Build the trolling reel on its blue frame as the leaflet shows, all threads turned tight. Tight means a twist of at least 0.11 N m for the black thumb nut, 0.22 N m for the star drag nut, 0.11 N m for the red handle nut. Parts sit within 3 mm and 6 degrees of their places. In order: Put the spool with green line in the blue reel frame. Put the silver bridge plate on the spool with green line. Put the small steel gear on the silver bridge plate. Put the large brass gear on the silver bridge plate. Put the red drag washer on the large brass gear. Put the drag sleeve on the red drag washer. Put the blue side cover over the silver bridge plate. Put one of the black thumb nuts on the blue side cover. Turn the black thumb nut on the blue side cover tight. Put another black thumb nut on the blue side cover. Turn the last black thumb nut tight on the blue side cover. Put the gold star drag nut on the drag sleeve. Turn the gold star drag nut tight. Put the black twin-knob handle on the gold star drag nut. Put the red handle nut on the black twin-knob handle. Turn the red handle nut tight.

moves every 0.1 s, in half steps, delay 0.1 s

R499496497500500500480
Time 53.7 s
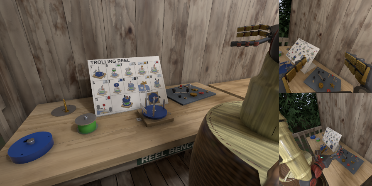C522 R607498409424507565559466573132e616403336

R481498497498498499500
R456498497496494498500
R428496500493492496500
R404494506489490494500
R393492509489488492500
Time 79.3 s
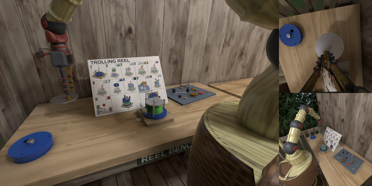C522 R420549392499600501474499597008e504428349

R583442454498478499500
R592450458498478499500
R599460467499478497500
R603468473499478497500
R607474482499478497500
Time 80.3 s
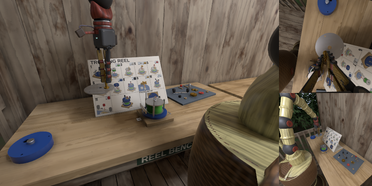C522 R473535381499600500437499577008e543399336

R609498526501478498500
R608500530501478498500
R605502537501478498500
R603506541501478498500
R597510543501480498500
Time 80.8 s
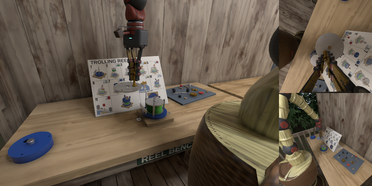C522 R502536389498600500422499562008e557395336

R590510543501480498500e519496519
R574510539501484498500e511498522
R556508532503488499500e506502519
R534508521501492498500
R518504512501496498500
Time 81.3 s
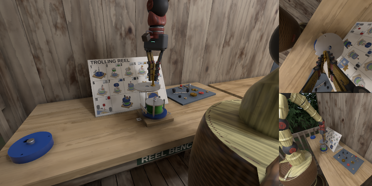C522 R519539398499600499414499551008e561394339

R509502505
R506500501500498500500
hold
hold
hold
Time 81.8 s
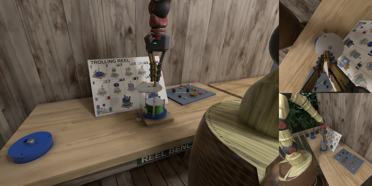C522 R520540399499600499413500550008e561394340

hold
hold
R502498501
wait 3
R508506498499500502500
R511512497496498503500
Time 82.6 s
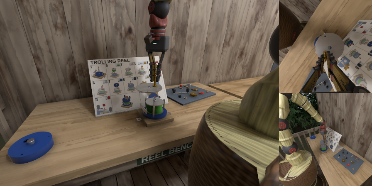C522 R520540399499600499413500550008e561395341

R510512498
R506504501
R504500500
R505496498499500502500
R504496497
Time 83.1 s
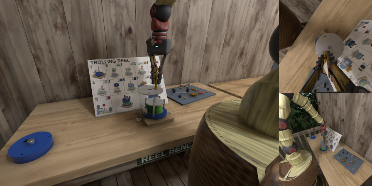C522 R521543399498600498413500549008e561395342

R503496499
hold
hold
R514498491
R527500483500500500500
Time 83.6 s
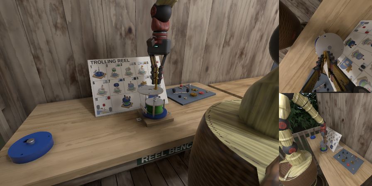C522 R522544398498600497413500549008e561395342

R527500483
R520498488
R512498495
R509498496
hold
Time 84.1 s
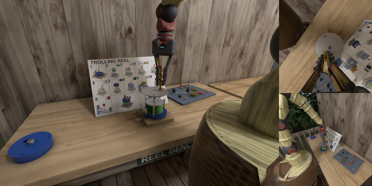C522 R526544395498600497413500549008e563395340

hold
R504502497
R503508499
R503510499
R503506499
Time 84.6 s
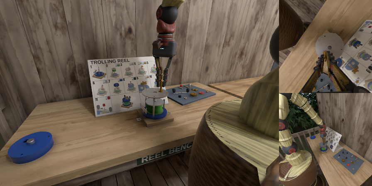C522 R527546395498600497413500549008e562395342

hold
hold
hold
R502512501
R502526501
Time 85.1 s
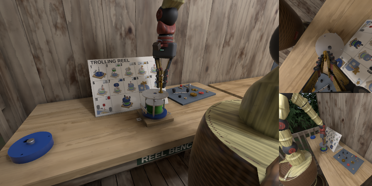C522 R527548395498600497413500549008e562396343

R503532499
R503530499
R504522497
R503512499
hold
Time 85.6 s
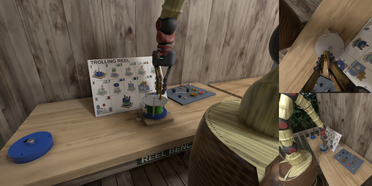C522 R526556395498600497413500549008e558399348

hold
R503500499500500500521
hold
hold
hold
hold
